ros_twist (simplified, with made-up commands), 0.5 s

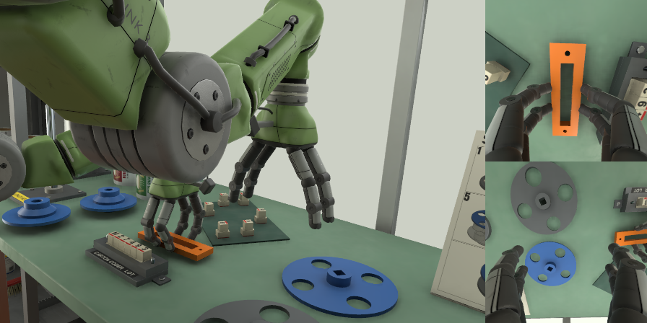R 367 -127 153, 0 0 -100, 0 100 0, 126, tips 18 -74 147, 18 74 147, -18 74 147, -18 -74 147. L 368 111 20, 0 0 -100, -100 -9 0, 39, tips 18 27 145, 18 -28 145, -18 -28 145, -18 27 145. Base. Camera -105 -446 335, 75 63 -21, 65 -76 5

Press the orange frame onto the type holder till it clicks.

right_twist: {linear: {x: 0.000, y: 0.000, z: 0.000}, angular: {x: 0.00, y: 0.00, z: 0.00}}
right_gripper: {position: 0.126}
right_thumb: {thumb_x: 0.000, thumb_y: 0.000, thumb_z: 0.000}
right_index: {index_x: 0.000, index_y: 0.000, index_z: 0.000}
right_middle: {middle_x: 0.000, middle_y: 0.000, middle_z: 0.000}
right_ring: {ring_x: 0.000, ring_y: 0.000, ring_z: 0.000}
left_twist: {linear: {x: -0.004, y: 0.001, z: 0.079}, angular: {x: 0.00, y: 0.00, z: 0.00}}
left_gripper: {position: 0.024}
left_thumb: {thumb_x: 0.000, thumb_y: 0.002, thumb_z: 0.002}
left_index: {index_x: 0.000, index_y: -0.004, index_z: 0.004}
left_middle: {middle_x: 0.000, middle_y: -0.004, middle_z: 0.004}
left_ring: {ring_x: 0.000, ring_y: 0.004, ring_z: 0.004}
cmd_vel: {linear: {x: 0.000, y: 0.000}, angular: {z: 0.000}}
